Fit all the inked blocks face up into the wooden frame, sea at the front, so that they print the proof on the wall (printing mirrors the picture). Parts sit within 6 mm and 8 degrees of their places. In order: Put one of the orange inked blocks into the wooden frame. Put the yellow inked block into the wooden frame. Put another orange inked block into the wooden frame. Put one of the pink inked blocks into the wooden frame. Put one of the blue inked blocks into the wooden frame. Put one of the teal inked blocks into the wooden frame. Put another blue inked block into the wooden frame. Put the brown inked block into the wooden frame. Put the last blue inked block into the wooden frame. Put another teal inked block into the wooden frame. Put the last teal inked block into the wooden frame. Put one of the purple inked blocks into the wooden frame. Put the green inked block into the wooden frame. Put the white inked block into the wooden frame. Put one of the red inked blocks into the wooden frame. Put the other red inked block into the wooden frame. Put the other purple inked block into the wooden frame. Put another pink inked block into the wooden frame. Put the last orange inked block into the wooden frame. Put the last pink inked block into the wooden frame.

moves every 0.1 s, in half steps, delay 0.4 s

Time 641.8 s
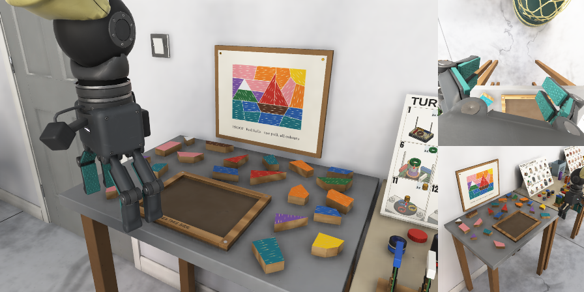C522 R462567346499600500434500575112e415431267

hold
R500494500
R500484500e500484500
R498468500e501466502
R498454501e500456500
R500446502e497456495
R500450500e497458495
R500458500e500460500
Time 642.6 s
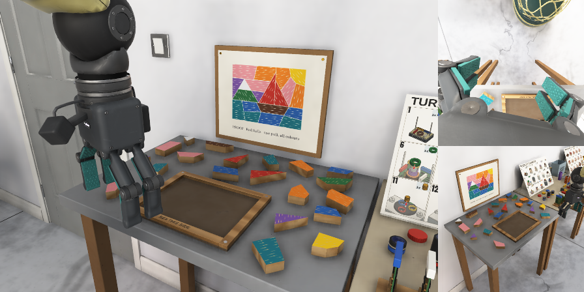C522 R462563346499600500434500575112e415427267

R500462500e500460502
R500462500e500460502
R498462500e500460500
R498464500e501462502
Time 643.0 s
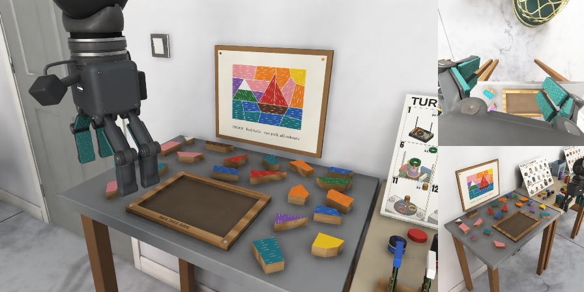C522 R462552346499600500434500575112e415418266

R500472500e506464508
hold
hold
hold
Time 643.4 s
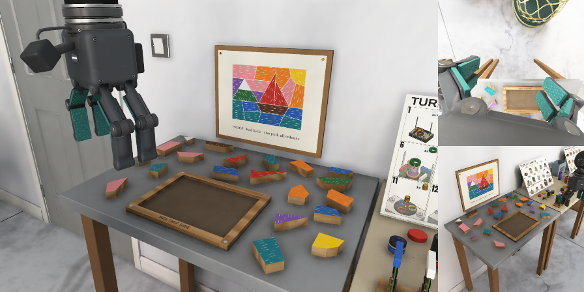C522 R462544346499600500434500575112e415409266

hold
hold
B501500501
B507500506
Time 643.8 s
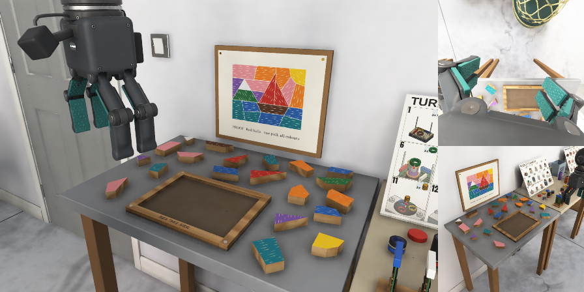C522 R462542346499600500434500575112e415407267

B518500515
B531501526
R504504509 B543501536
B552502541
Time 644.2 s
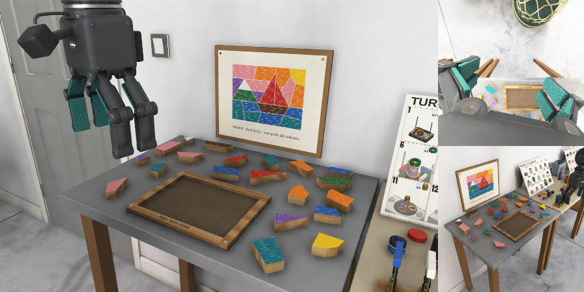C522 R462542347499600500433500574112e416407268

R499500504 B557502547
B560503550
B561503550
B557502545
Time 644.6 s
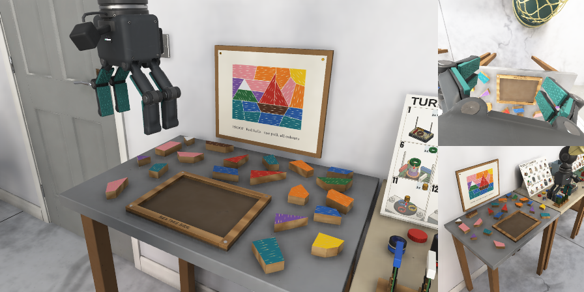C522 R467542374499600500426500567112e429407290

B550502540
B541502534
B530501523
B517500511
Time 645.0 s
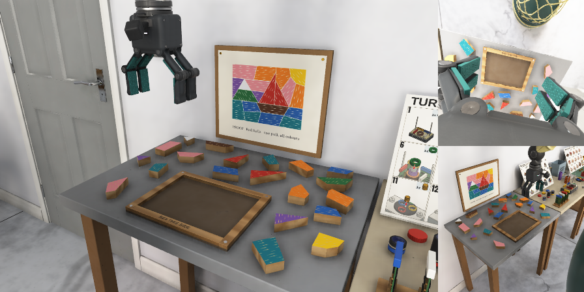C522 R470543416499600499416500554112e444407323

R500498492
R500496492
hold
hold
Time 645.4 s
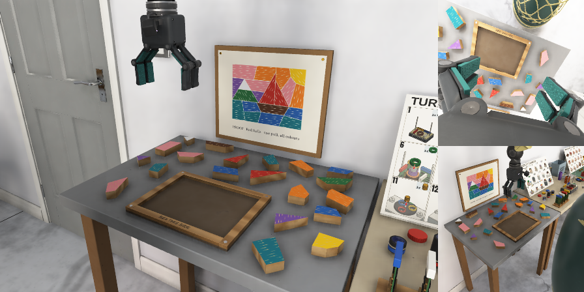C522 R469543432499600499413500549112e450407341

hold
hold
hold
hold
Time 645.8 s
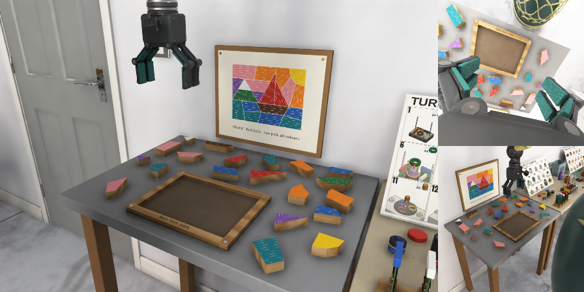C522 R469542431499600499413500549112e450407341

R500502502
R498504500498498501500e512504501
R496504499497496503500e525506500
R496506499497496503500e533508500
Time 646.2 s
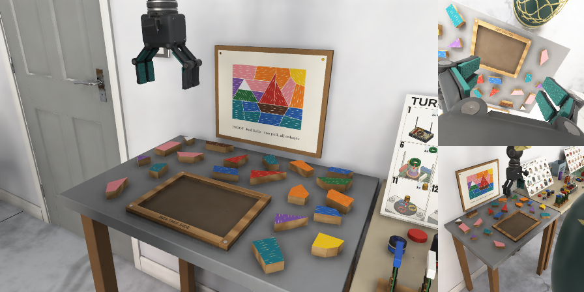C522 R469542431499600499413500549112e450407341

R494508499495496503500e539510501
R494510500495494503500e547514501
R494512500495492505500e555516501
R496512499495492505500e562520499
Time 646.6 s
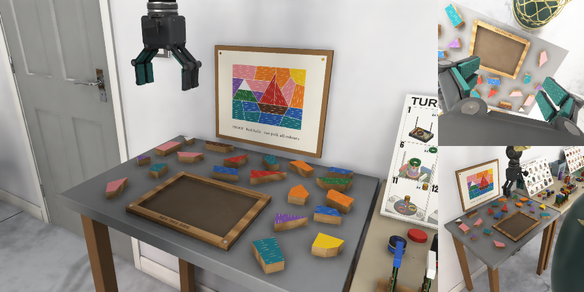C522 R468543431498600497412499547112e455408341

R498510500495492505500e568524498
R500510500495492505500e573528497
R502510500497492505500e577534496
R506510501497492505500e582538494
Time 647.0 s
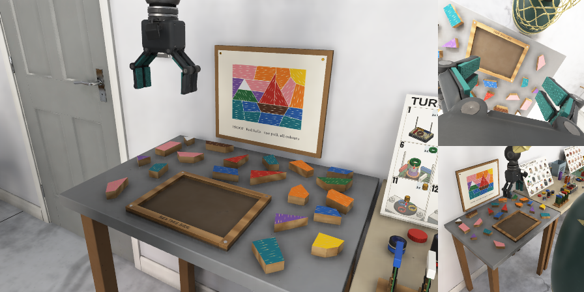C522 R467546431495600493409498541112e466411341

R510510500497492503500e584544494
R516508504497492503500e585548490
R519508505500494502500e583552488
R524508504500496500500e584556486
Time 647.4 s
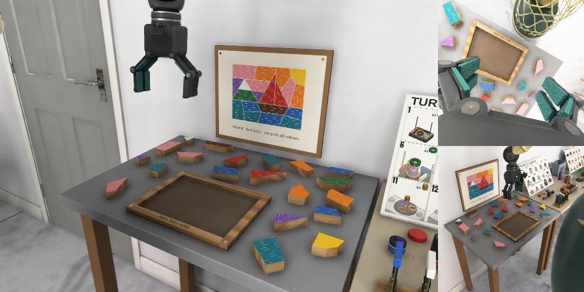C522 R468548431492599489407496536112e483419341

R528506503502496500500e580558483
R534506504e577560480
R538506505502500499500e573564479
R540506506505502497500e570566476
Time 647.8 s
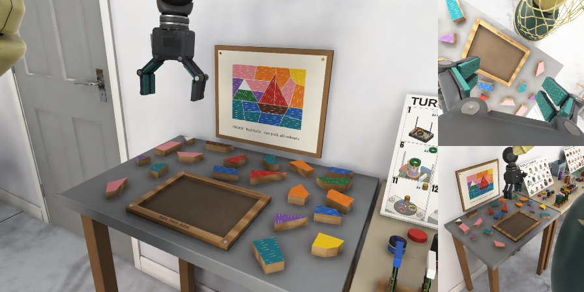C522 R472550432491599488405496532112e501430338

R544504505505504497500e566564473
R547504501505504497500e561562472
R549506500505506495500e552560472
R549506500505506495500e547558470
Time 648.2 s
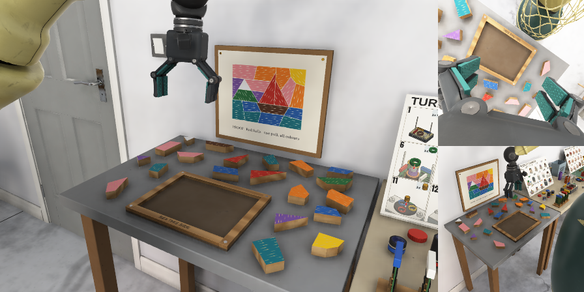C522 R481551433492599491405496531112e518444334

R548504499505506495500e542556471
R546504497505508495500e538552472
R544504497503508495500e531546475
R540504496503508495500e527540476
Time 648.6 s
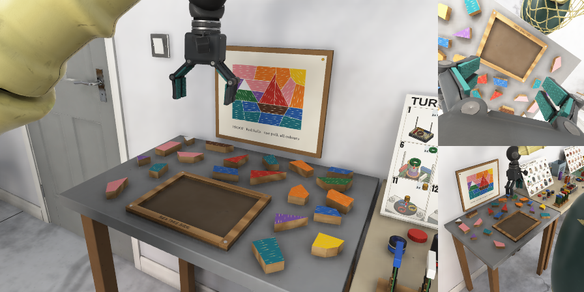C522 R491552433494600495406497535112e530457327

R534504494503508497500e522536479
R530502495503506497500e517528482
R524502496503504497500e512524484
R517502498500504498500e509516490
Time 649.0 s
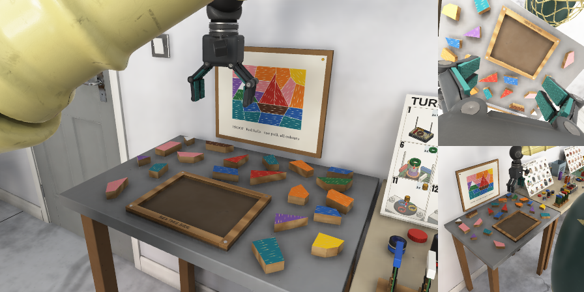C522 R502553432498600498409499541112e537468322

R511500499500504498500e506510493
hold
R498500500
hold
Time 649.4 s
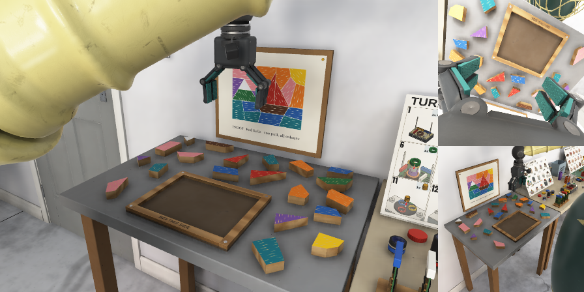C522 R508554431499600500410500544112e540473318

hold
hold
hold
hold
R498498501
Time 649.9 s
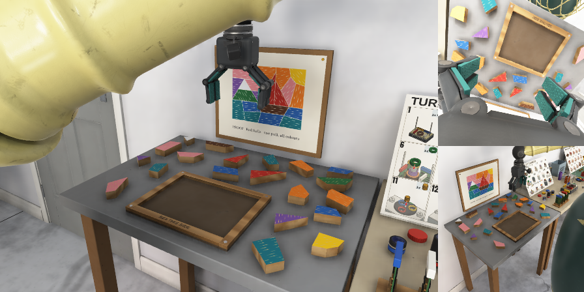C522 R508554431500600500411500545112e541474318

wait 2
R500500500
R506508500
R516518500500500500487
R531534499
R546552499500498500467
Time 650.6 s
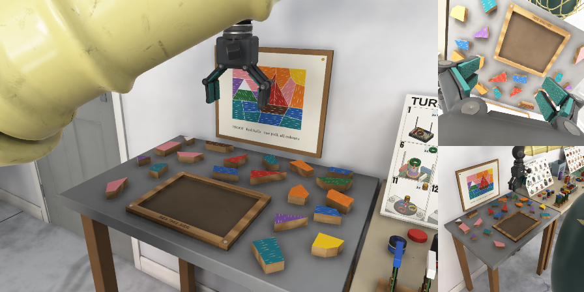C522 R508554431500600500410500545112e541474318

R563570497e518542492
R575582498500498500476e521548491
R581588497e520548495
R581588497e517546496
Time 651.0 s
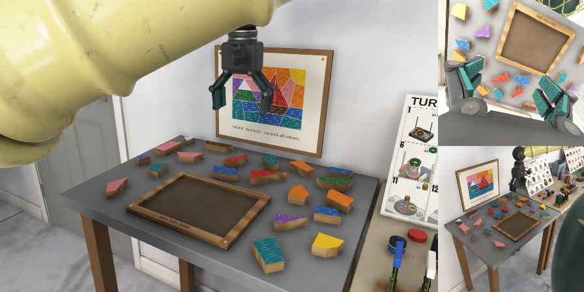C522 R513560431500600500410500544096e542477317

R579588497502498499500e515544499
R575588496e514542503
R563578497500498498500e511536507
R546564499
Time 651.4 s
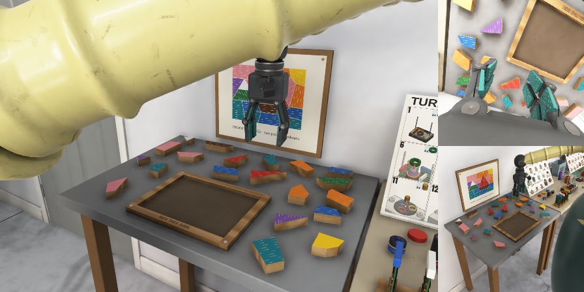C522 R529578431499600499410499543064e546488317

R525542500
R511524499
R502512499
hold
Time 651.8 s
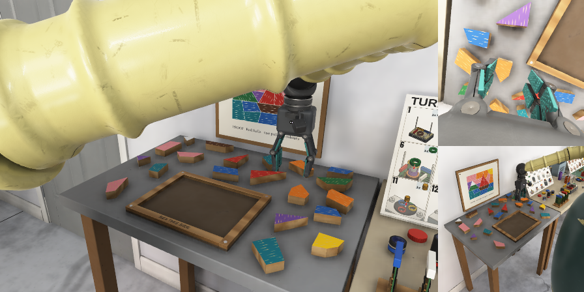C522 R545596430499600499409499542064e549496318

R500500502
hold
hold
hold
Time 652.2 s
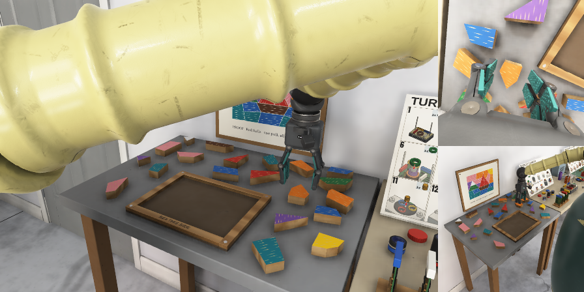C522 R547602430500600500409500542064e549497319

R498506500
R499514498
R499524498
R498532500500498502500
R500530500e504518507
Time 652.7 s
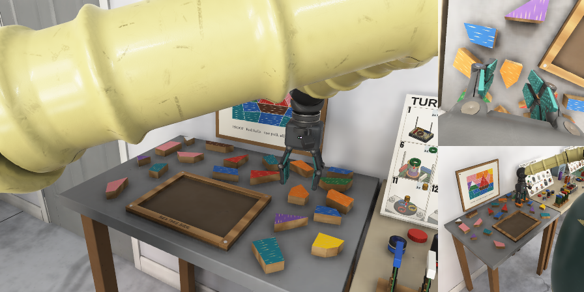C522 R547602430500600500409500542064e549497319

R500522500
R498516500
R498510500
hold
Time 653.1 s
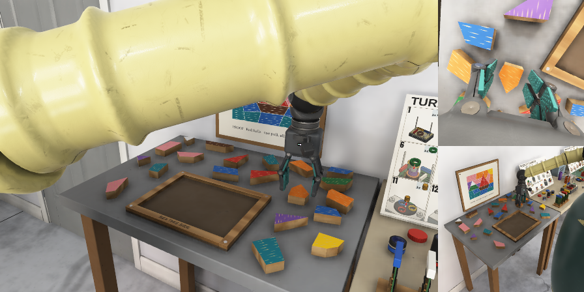C522 R547608430499600500409499541064e550500321

R500500500500500500478
hold
R498500501
R498500501
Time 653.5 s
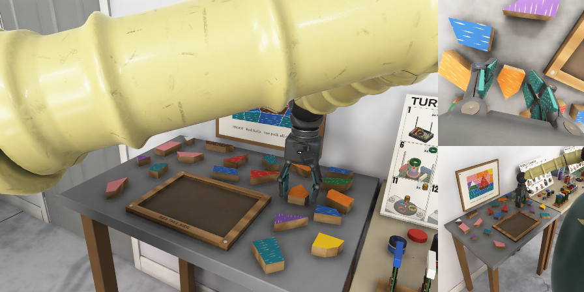C522 R547611429499600499409499541064e550501322

hold
hold
hold
hold
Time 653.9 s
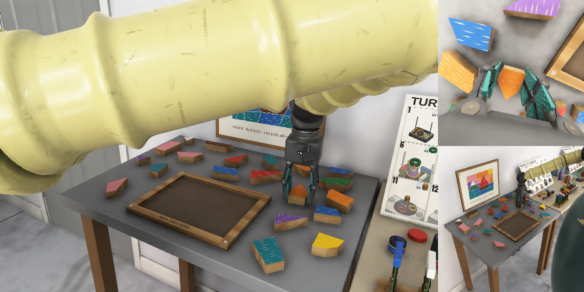C522 R547611430499600500409499541047e550501322

R498488500
R496474501
R486458505500492500500
R471450509500480500500
R451462515500458500500e497490505
R437478520500436500500e498498518
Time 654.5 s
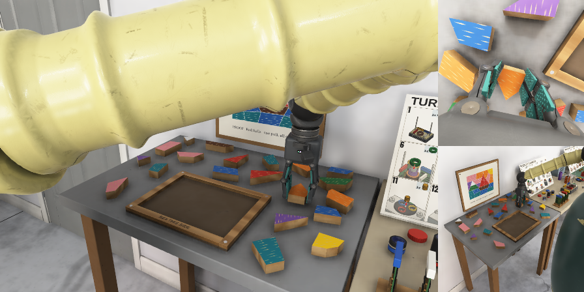C522 R547609430499600500409499541047e550499321

R433492520500418500500e498500526
R433498522500410500500e497498530
R433500520500406500500e497500530
R437498520500406500500e497504528
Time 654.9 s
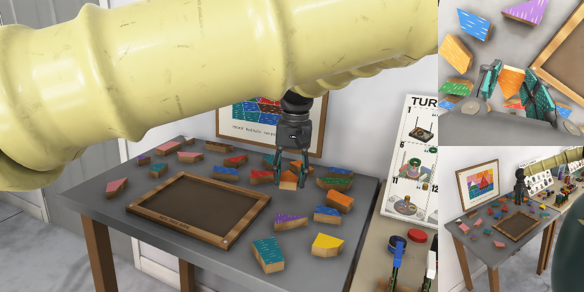C522 R536601433499600500400499502047e549497322

R442498519502406500500
R444500517502406500500
R442500517500406500500e495502530
R442500519500406500500e496508532
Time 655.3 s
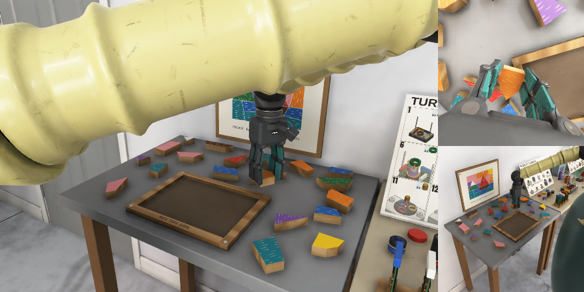C522 R523601437499600499418499443047e548497329

R444500519500406500500e494502533
R442498519500406500500e494502533
R438500518500406500500e493506535
R437500521502406500500e490502539
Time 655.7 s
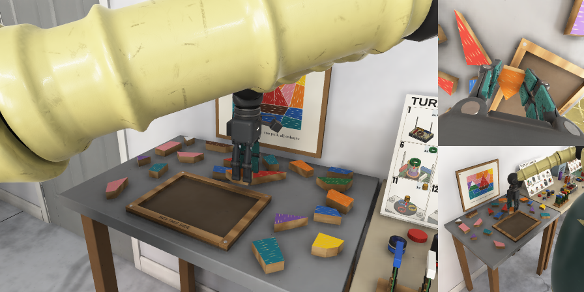C522 R509601441499600499485499401047e547497336

R435502521500412500500e487500544
R436504519500422500500e487504544
R444508517500438500500e488504540
R453512515500454502500e489504536
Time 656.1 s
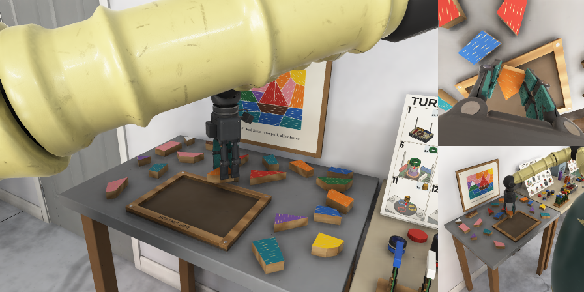C522 R498601445500600500547500412047e545497344

R469512509500474502500e494508523
R486512505
R495508503502498500500
R496504501
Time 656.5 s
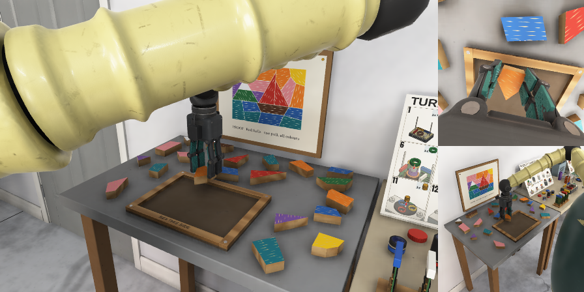C522 R485603449500600499583500444047e542498354

R496502501
hold
hold
hold
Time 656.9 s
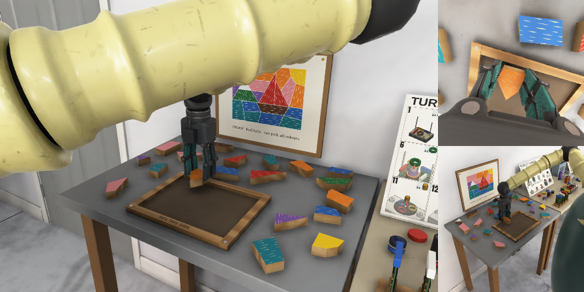C522 R483605449499600500585501448047e541499356

hold
R500500500
R500502500
R500504500
R500506500499500498500
R500506500
R498506501
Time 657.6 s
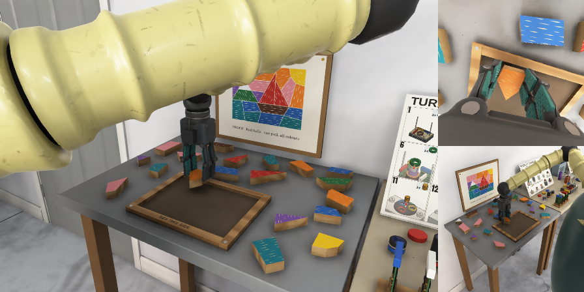C522 R483605450499600500585500448047e541499356

R498508500
R500510500
R500510500
R500510500
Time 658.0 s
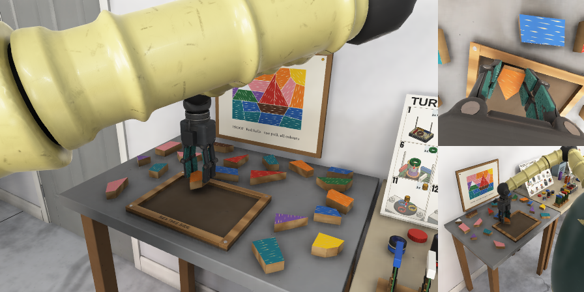C522 R483607450500600499585499448047e541499357

R500508500
hold
hold
hold
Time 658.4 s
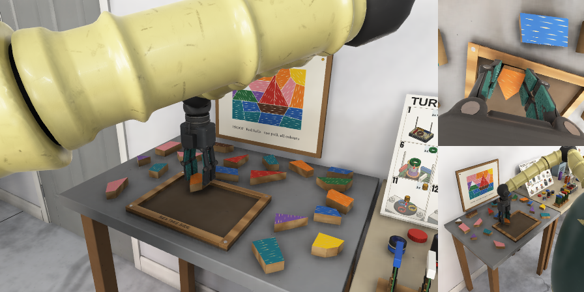C522 R483609450500600499585499448047e541500358

hold
hold
R498500500
hold
R498500501500498500500
R498500501500498500515
R500500500500500500508
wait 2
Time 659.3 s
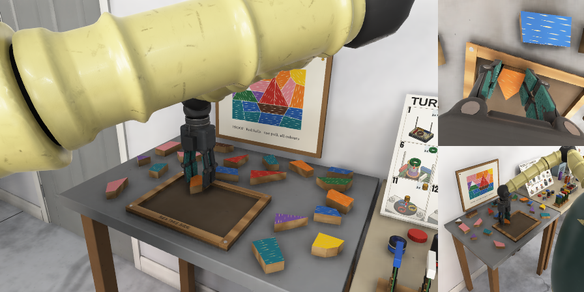C522 R483610450500600499586499448047e541500358

R498498500
R498488500
R500476498500502500500e503494488
R511458488500508500500e507488473
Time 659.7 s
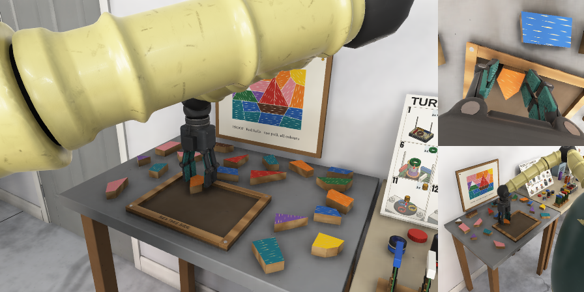C522 R483610450500600499586499449056e541500358

R525446475500516500503e512480451
R547454452500526500500e521484425
R569474429500536500500e527496401
R587490416500546500500e528506385
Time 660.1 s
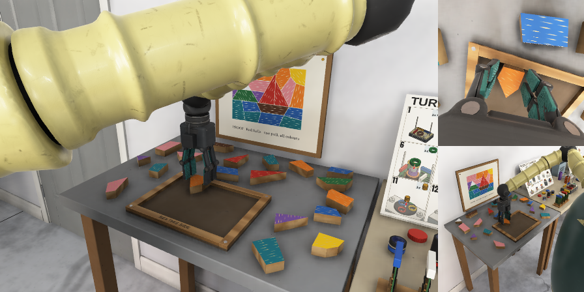C522 R484605449500600499584499446056e542499355

R590500413500554500505e526516379
R588500413498558500500e522522378
R588500411498560500500e514524378
R590500411498562500500e508528378
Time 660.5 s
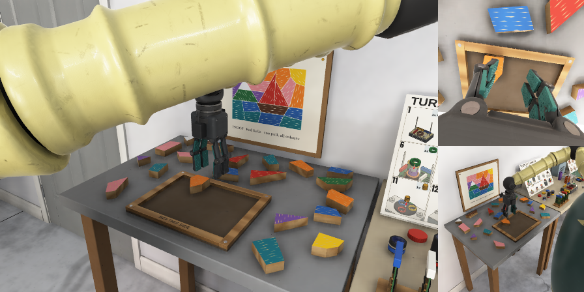C522 R496598437500600500571500429059e547497334

R588500411498562500500e503538379
R588500411498560500500e498546384
R588502411498556500500
R587502414499550498500
